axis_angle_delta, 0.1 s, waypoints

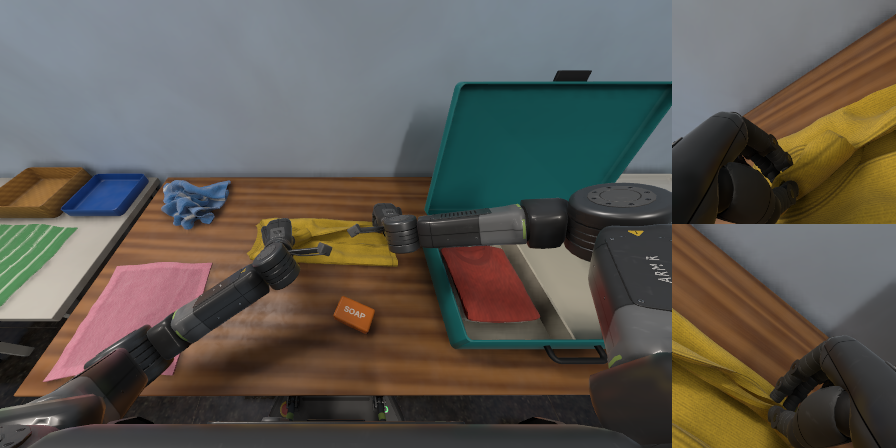R 531 -128 32, 23 -1 -97, 97 0 23, 0, tips 16 41 123, 21 57 126, 4 56 125, -12 51 122, -28 53 109. L 473 141 44, 33 8 -94, -91 -23 -34, 0, tips 15 -43 122, 21 -56 125, 4 -55 124, -12 -53 122, -28 -55 109. Base. Head 0 48. Camera 101 0 590, 62 0 -78, 0 -100 0

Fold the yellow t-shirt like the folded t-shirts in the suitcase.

right position: -0.2 0.0 0.1; rotation: 0.00 1.00 0.05 0.7; gripper: 0.3; thumb: -0.1 -0.4 0.0; index: 0.0 0.0 -0.1; middle: 0.0 0.2 0.0; ring: 0.0 0.7 0.0; little: 0.0 0.5 0.0
left position: -0.1 0.0 -0.1; rotation: -0.25 0.97 0.01 1.0; gripper: 0.5; thumb: 0.0 0.6 0.1; index: 0.0 -0.2 0.0; middle: 0.0 -0.4 0.1; ring: 0.0 -0.6 0.0; little: 0.0 -0.5 0.0
base: -0.1 0.0 0.0
head: 0.7 -0.6
